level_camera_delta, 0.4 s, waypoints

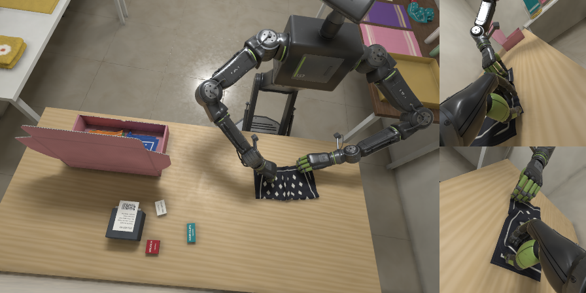R 312 1061 372, -2 100 -1, 100 2 -8, 22, tips 15 28 124, 21 65 125, 4 65 125, -12 64 122, -28 66 109. L 506 1059 419, -34 94 -3, 94 34 8, 24, tips 15 -27 125, 21 -66 125, 4 -66 125, -13 -67 121, -28 -69 109. Base. Camera 1082, 9 90 42, 100 -10 0

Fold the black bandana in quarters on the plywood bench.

R499501501500500500488t500504500i500492500m500492500r500490500l500492500 L499501500500500500501t500500500i500500500m500500501r500500500l501501500 B500500500
